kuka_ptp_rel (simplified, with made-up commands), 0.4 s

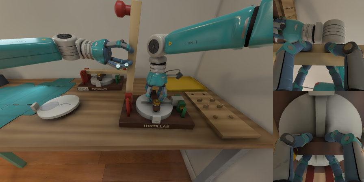R joints 79 1 -78 42 -100 78 88, 515 27 83, 1 -1 -100, -84 54 -1, 36, tips 0 -24 123, 24 0 122, 0 26 123, -26 0 123. L joints 36 53 -40 99 -42 38 -31, 489 129 264, 22 -97 -12, 71 7 70, 36, tips 0 24 122, 24 0 123, 0 -26 122, -26 0 123. Torso joints 559. Base. Head 14 31. Camera 164 23 326, 83 21 -52, 25 -97 0

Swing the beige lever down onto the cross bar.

R: PTP_REL {A1 -0.20, A2 -0.09, A3 -0.01, A4 -0.16, A5 -0.07, A6 -0.34, A7 -0.04}
R: GRIP(28.6)
R: SET_thumb({thumb_x 1.0, thumb_y -22.0, thumb_z 11.0})
R: SET_index({index_x 26.0, index_y 3.0, index_z 13.1})
R: SET_middle({middle_x 7.0, middle_y 30.0, middle_z 16.0})
R: SET_ring({ring_x -32.1, ring_y 3.0, ring_z 20.0})
L: PTP_REL {A1 -0.01, A2 -0.02, A3 0.04, A4 -0.08, A5 0.03, A6 0.08, A7 -0.04}
L: GRIP(20.8)
L: SET_thumb({thumb_x 0.0, thumb_y 2.9, thumb_z 2.0})
L: SET_index({index_x 4.1, index_y 0.0, index_z 3.4})
L: SET_middle({middle_x -1.0, middle_y -3.9, middle_z 3.3})
L: SET_ring({ring_x -4.8, ring_y 0.0, ring_z 3.5})
